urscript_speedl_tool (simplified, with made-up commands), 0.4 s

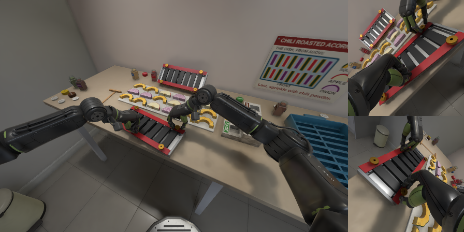R 17 465 409, 1 100 -1, -95 1 31, 28, tips 15 25 124, 24 67 125, 7 68 125, -10 40 66, -21 39 60. L -187 469 386, 0 100 1, -65 0 -76, 0, tips 15 -43 123, 23 -49 125, 6 -49 124, -10 -43 56, -21 -41 51. Base. Head 0 44. Camera 512, 0 69 72, 100 0 0

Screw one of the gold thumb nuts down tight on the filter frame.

right: speedl(in_tool([0.000, 0.001, 0.003, 0.00, 0.00, 0.00]), a=5)
right: rq_move(240)
right: set_thumb([0.000, 0.012, 0.000])
right: set_index([0.000, -0.001, 0.001])
right: set_middle([0.000, -0.001, 0.000])
right: set_ring([0.000, 0.000, 0.000])
right: set_little([0.000, 0.000, 0.000])
left: speedl(in_tool([0.000, 0.000, 0.000, 0.00, 0.00, 0.00]), a=5)
left: rq_move(255)
left: set_thumb([0.000, 0.000, 0.000])
left: set_index([0.000, 0.000, 0.000])
left: set_middle([0.000, 0.000, 0.000])
left: set_ring([0.000, 0.000, 0.000])
left: set_little([0.000, 0.000, 0.000])
set_base([0.000, 0.000, 0.000])
set_head([0.00, 0.00])
